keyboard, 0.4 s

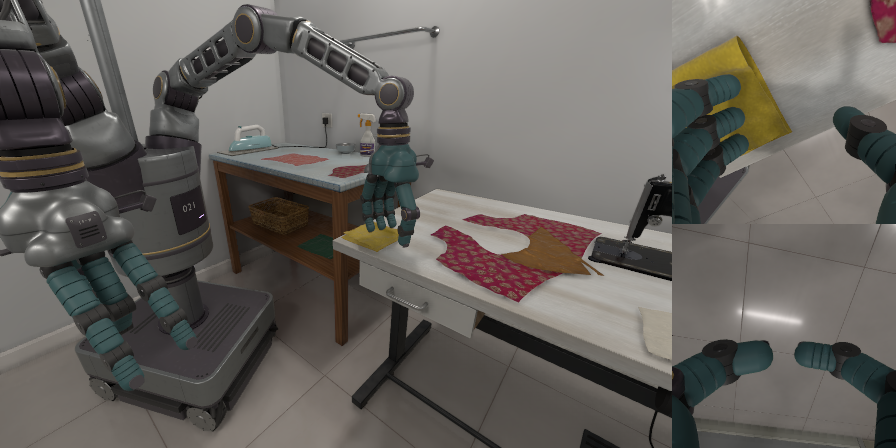R -377 333 382, 0 100 -1, 85 0 -52, 20, tips 0 -26 208, 37 164 206, 0 23 211, -37 164 206. L 150 348 777, 2 100 -4, 33 -4 -94, 97, tips 0 69 232, 37 -57 235, 0 -56 235, -37 -55 235. Camera 514, -1 39 92, 100 2 0

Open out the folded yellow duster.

L> a14 r1 w10 e14 x34 thumb 0 -14 0 index 0 10 0 middle 0 10 0 ring 0 7 0
